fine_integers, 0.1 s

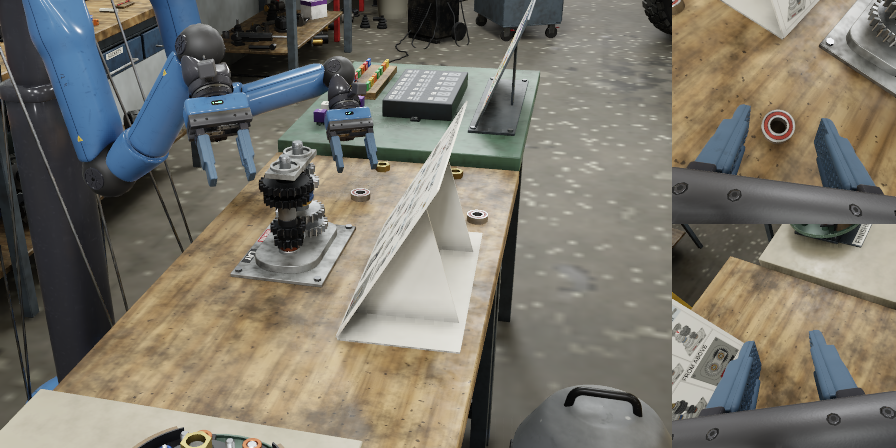R 459 -390 256, 43 -59 -68, -82 -58 0, 48. L 510 152 71, 35 -64 -68, -88 -48 0, 62. Base. Camera 948 -1503 734, -26 87 -43, 96 27 -2
45893,-39004,25582,23007,-11910,10014,4764,51003,15186,7095,22016,-12989,9612,6226,0,0,0

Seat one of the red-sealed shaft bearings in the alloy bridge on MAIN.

45892,-39007,25583,23008,-11910,10014,4764,51161,14979,6781,22015,-12990,9610,6226,5,7,3
